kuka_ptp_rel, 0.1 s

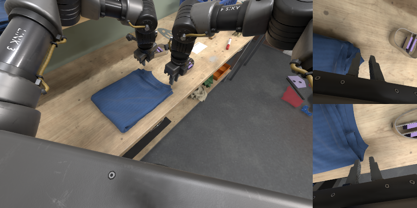R joints 107 -5 -116 77 -62 20 -61, 558 19 225, 4 6 -100, 83 -56 0, 22. L joints 106 12 -123 81 -64 -1 36, 666 186 225, 34 14 -93, 81 -55 21, 22. Torso joints 749. Base. Head 12 57. Camera 118 14 685, 53 11 -84, 20 -98 0

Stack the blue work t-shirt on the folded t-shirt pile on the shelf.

R: PTP_REL {A1 -0.15, A2 0.06, A3 0.51, A4 0.09, A5 -0.59, A6 -0.41, A7 2.17}
R: GRIP(55.9)
L: PTP_REL {A1 0.09, A2 0.17, A3 0.06, A4 0.30, A5 -0.04, A6 -0.09, A7 0.11}
L: GRIP(61.8)
